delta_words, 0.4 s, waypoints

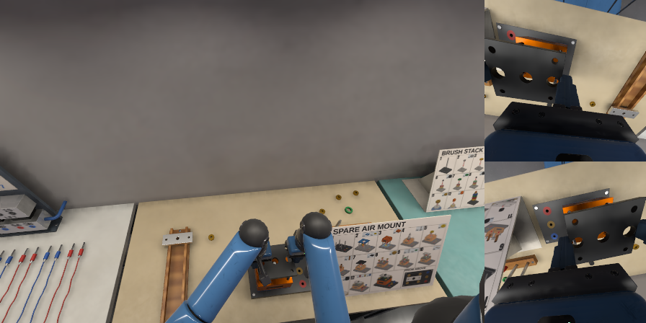R 178 772 266, -6 100 -1, -99 -6 -11, 0. L 40 777 250, 5 100 0, -99 5 -11, 0. Base. Camera 1765, 0 74 67, 100 0 0

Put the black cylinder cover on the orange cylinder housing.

R left 7 down 2 near 1 tipleft 1 open 1 L right 9 up 2 away 2 tipaway 1 tipright 2 B500500500
